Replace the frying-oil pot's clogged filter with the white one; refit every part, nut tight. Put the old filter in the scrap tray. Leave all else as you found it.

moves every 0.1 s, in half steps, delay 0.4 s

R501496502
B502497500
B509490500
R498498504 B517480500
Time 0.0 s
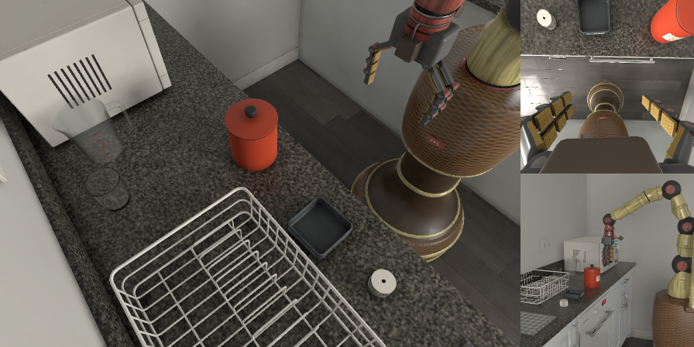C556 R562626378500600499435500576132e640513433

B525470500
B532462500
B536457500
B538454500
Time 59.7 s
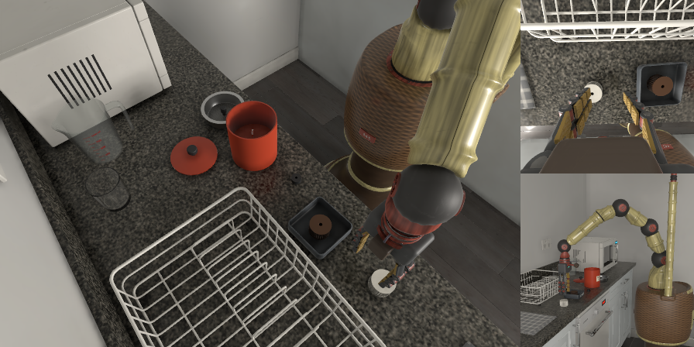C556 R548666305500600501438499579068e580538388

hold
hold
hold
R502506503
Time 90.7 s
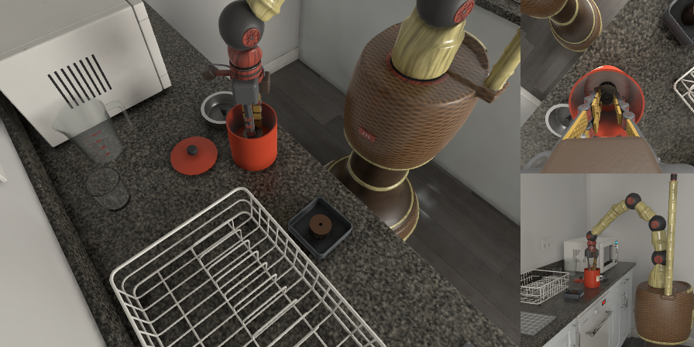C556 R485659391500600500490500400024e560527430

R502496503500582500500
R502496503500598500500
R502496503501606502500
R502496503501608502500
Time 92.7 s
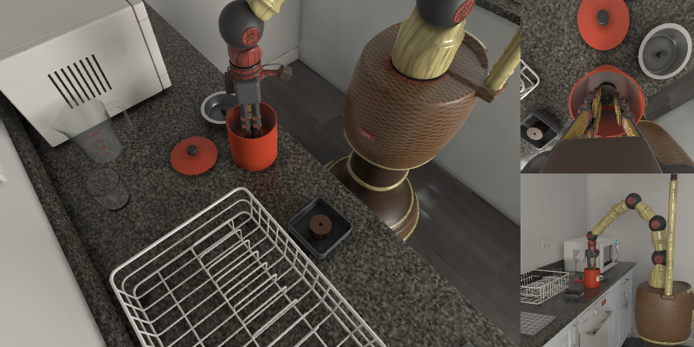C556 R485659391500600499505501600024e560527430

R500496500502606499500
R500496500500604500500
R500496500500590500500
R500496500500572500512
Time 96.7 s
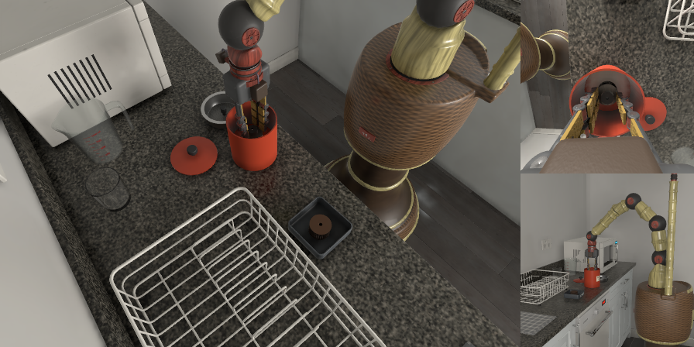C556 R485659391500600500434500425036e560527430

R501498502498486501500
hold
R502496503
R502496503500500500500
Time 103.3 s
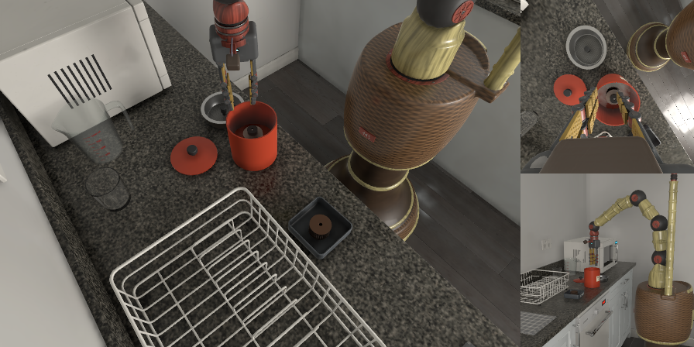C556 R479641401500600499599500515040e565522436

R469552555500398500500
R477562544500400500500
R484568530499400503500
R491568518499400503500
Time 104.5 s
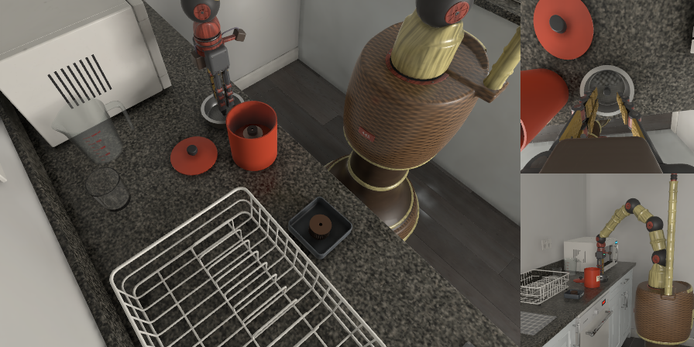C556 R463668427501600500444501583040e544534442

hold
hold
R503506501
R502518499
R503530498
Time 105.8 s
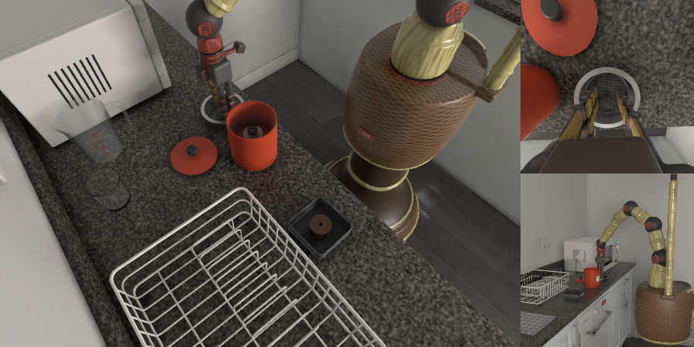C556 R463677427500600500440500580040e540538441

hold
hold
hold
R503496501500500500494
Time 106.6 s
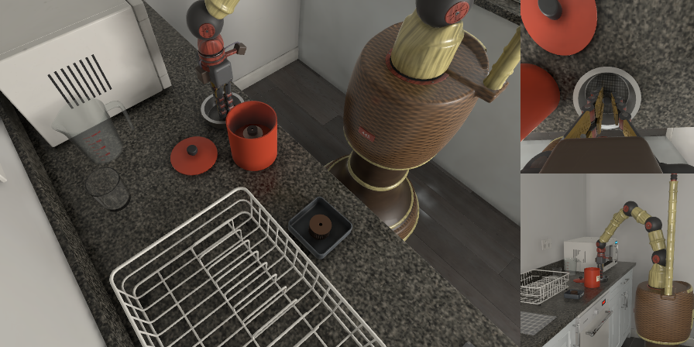C556 R463678427500600500440500580016e540539441

R503416498
R507398496
R509392489
R513394479
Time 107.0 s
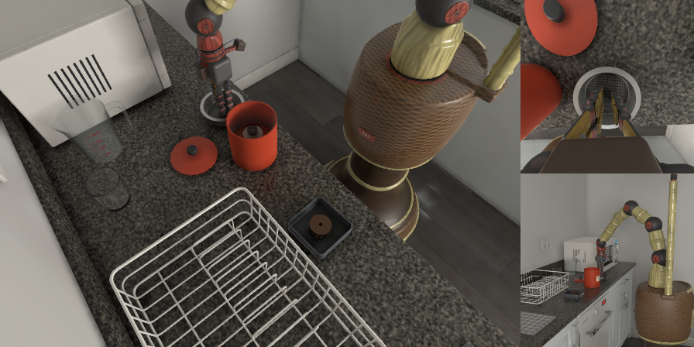C556 R463674427501600500440500580016e541538441

R519402471
R527416458
R535432445
R546452433
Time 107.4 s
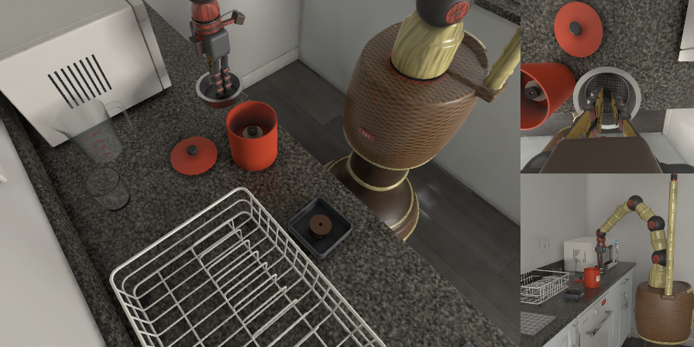C556 R464653425500600500440500580015e550529442

R551472422
R555494417
R553510418
R546520433
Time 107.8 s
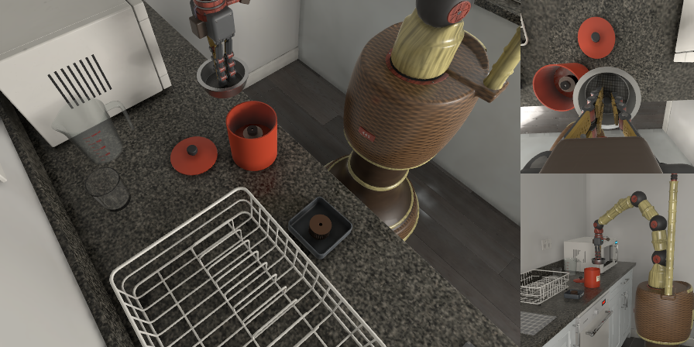C556 R470637415500600500440500580015e560523441

R536520447
R525516466
R515510483498502501500
R507502493
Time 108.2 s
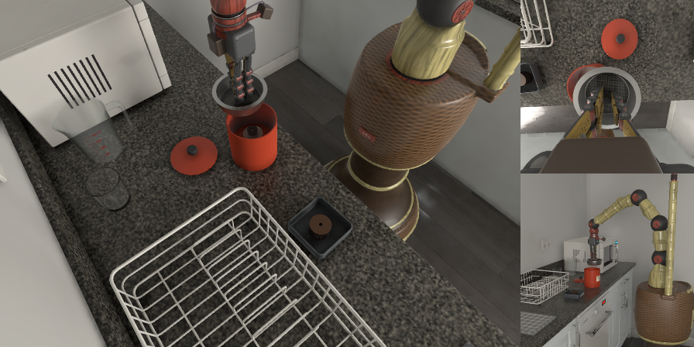C556 R481637398500600501440500580015e566521436

hold
R501496502
hold
R501498502
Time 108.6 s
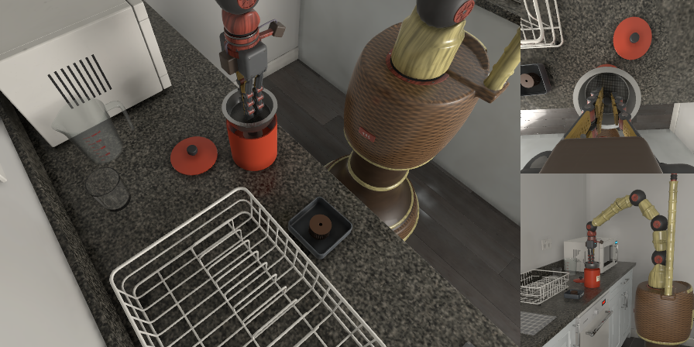C556 R485641391500600500440500580015e567521433

R502506503
R502518503
R502528503
R501532502
R501532502
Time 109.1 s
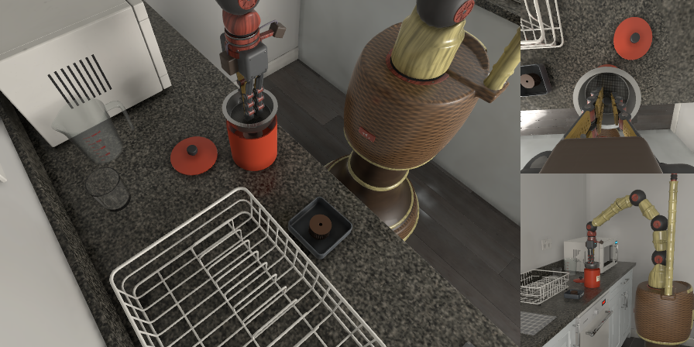C556 R485641391500600500440500580015e567521433

R501526502
R503518501
R503510501500500500514
R504504502
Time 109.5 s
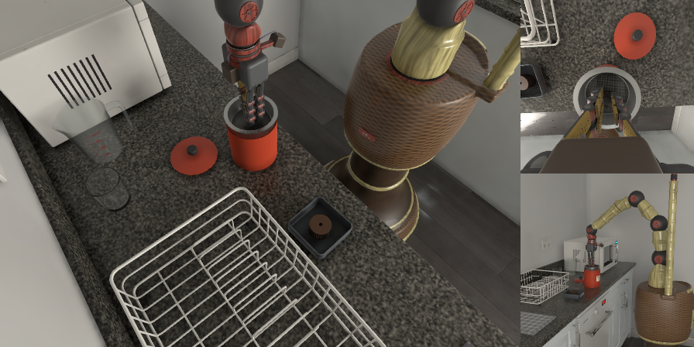C556 R485648391500600500440500580015e565523432

hold
hold
R501498502
hold
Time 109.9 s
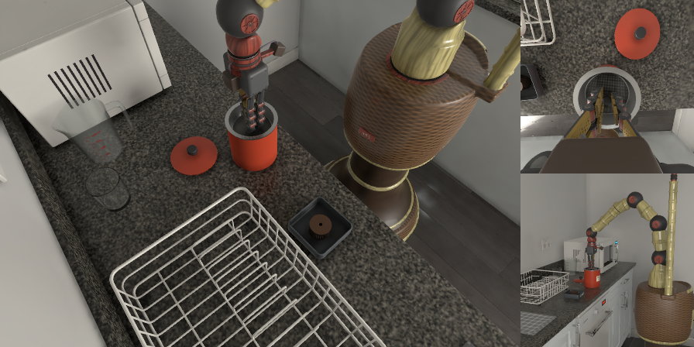C556 R485652391500600500440500580015e563525431

hold
hold
R501484502
R501468502500500500518
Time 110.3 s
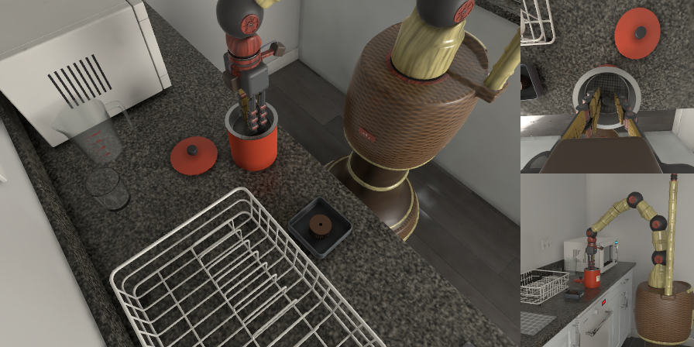C556 R485653391500600500440500580030e563525431

R501448502
R498438501
R486442500
R468458500
R438474498
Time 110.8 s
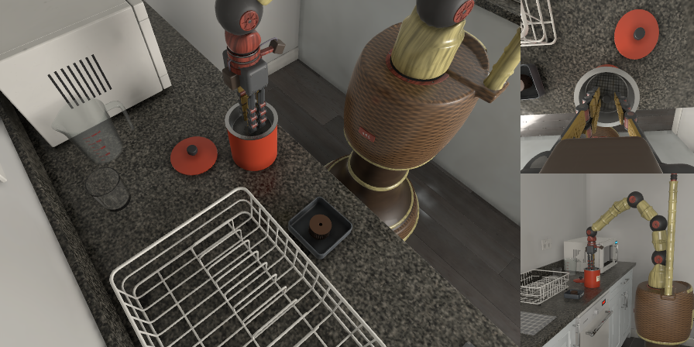C556 R485650391500600500440500580030e564524431

R410490495
R396508495
R394524497
R402542498
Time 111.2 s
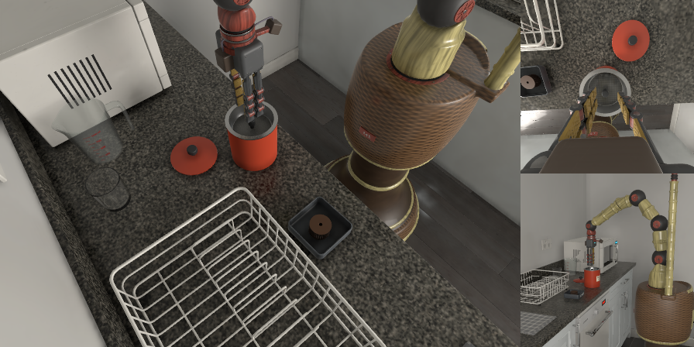C556 R482639391500600500440500580048e566522433

R415558499
R434574499
R453582498
R477580498
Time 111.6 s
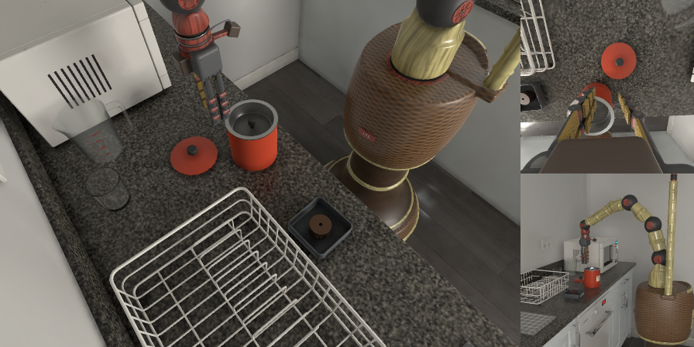C556 R461640389501600500440501580048e549530428

R493568500
R502546499
R506528501
hold
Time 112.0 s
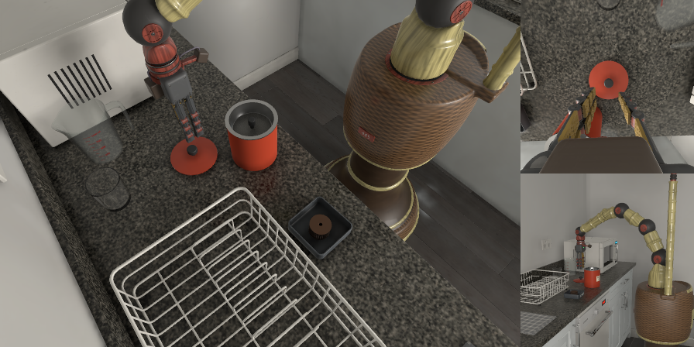C556 R445655389502600500440501580048e534543424

R503500501
hold
hold
hold
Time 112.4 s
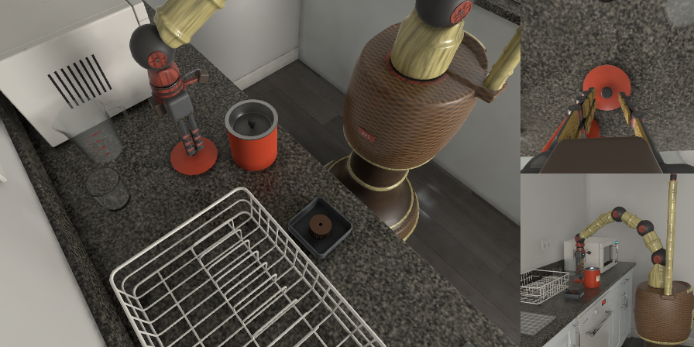C556 R444667389501600500440500580048e531548423

hold
R504494499
hold
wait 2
R503506498
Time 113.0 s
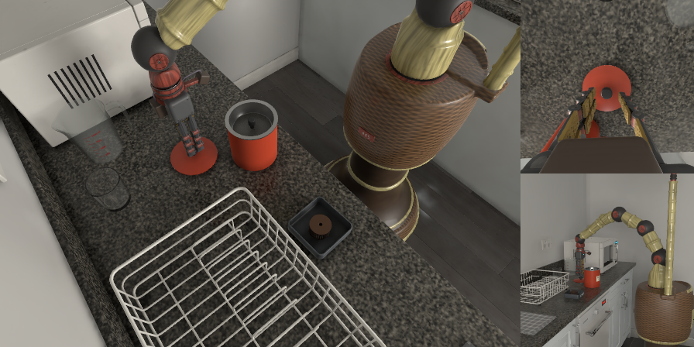C556 R444667389500600500440500580048e530549423

R503516498
R504526499
R503528501
R503524501
R503514501498498501473
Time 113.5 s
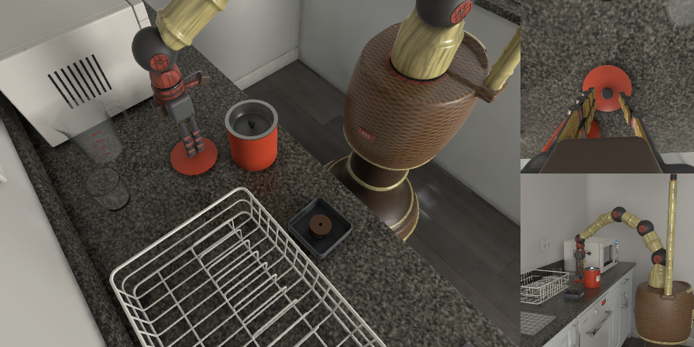C556 R444668389500600500440500580048e530549423

R503506501
R504502502
hold
hold
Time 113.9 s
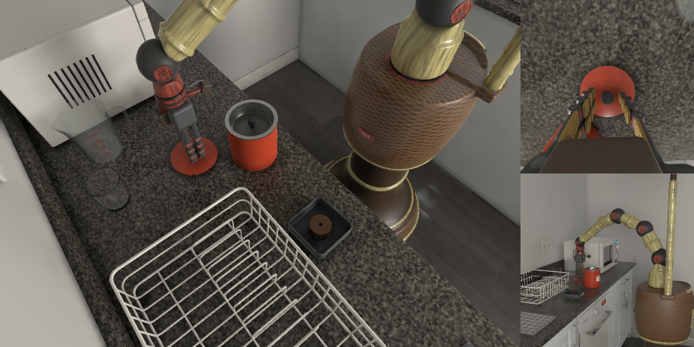C556 R444674389501600500440500580048e529551422

hold
hold
hold
hold
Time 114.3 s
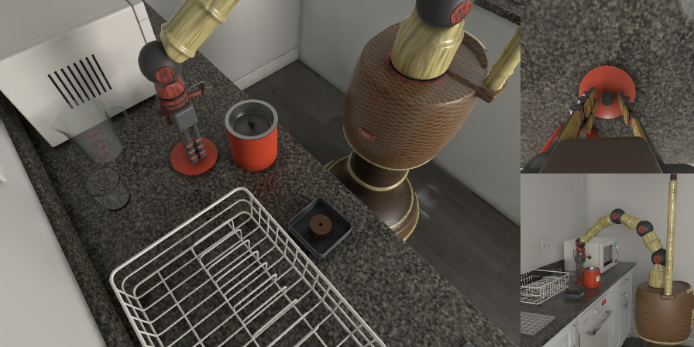C556 R444676389500600499440501580041e528552422

R504484499
R504468499501500502494
R502440499
R503418501
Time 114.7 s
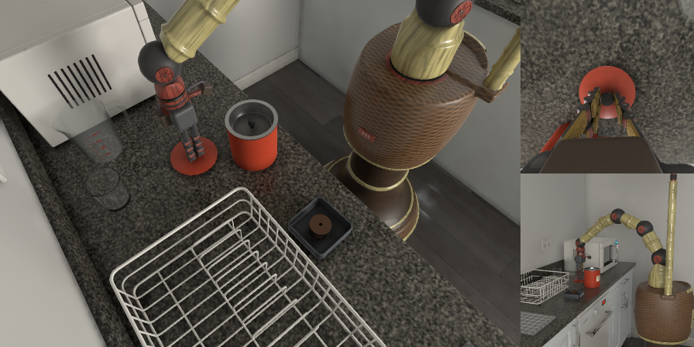C556 R444676389500600499440501580026e528552422

R504398499
R510394501
R520394501
R533402502
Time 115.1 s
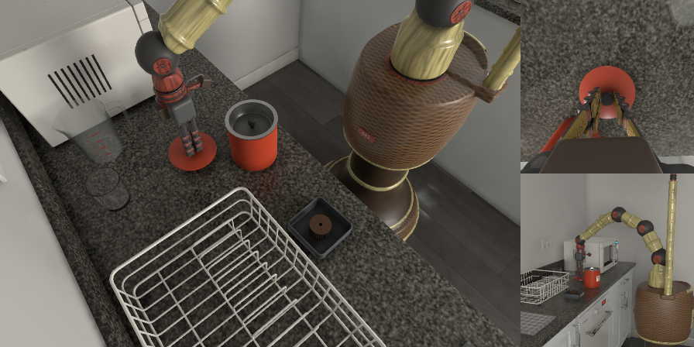C556 R444668389499600500439500580026e531549423

R550414503
R567432503
R586454502
R599472503501500497500
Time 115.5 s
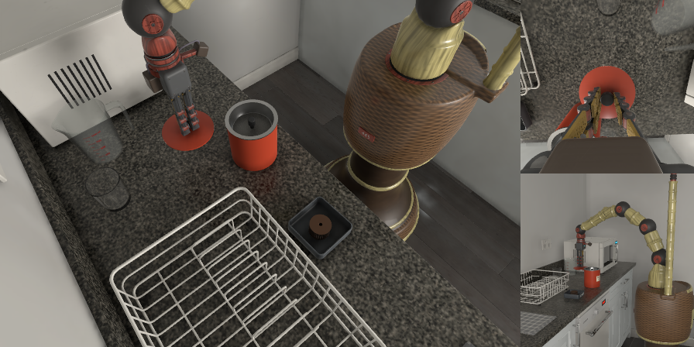C556 R447646389499600500439500580026e538540426

R603490506
R600504505
R584514503
R565516504
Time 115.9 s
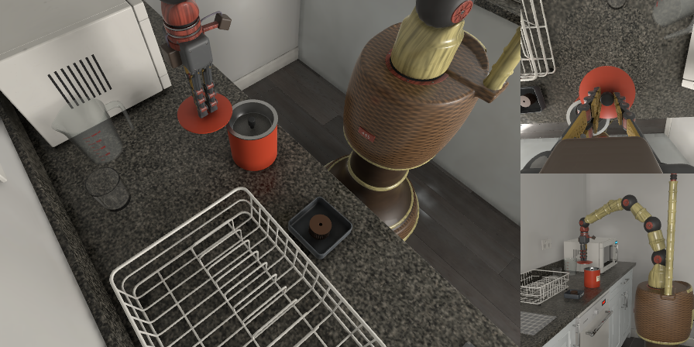C556 R462634390499600500439500580026e551529429

R543512503
R526508502
R514502503
hold
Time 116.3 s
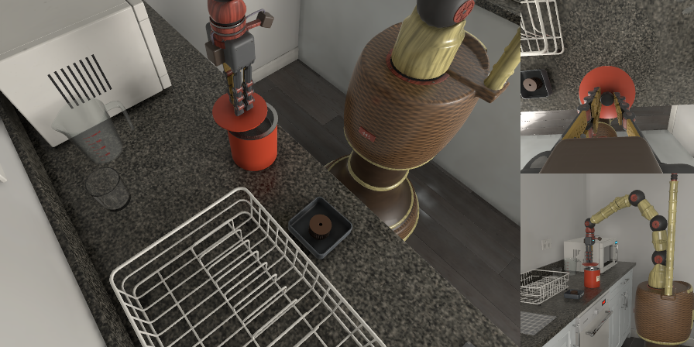C556 R481636391500600500440500580026e565522433

hold
hold
hold
hold
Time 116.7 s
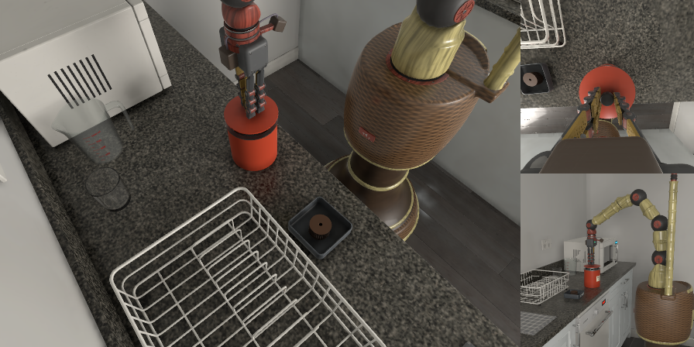C556 R486638391500600500440500580026e569521434

R499496503
R499498503
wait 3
R502502503
R502510503
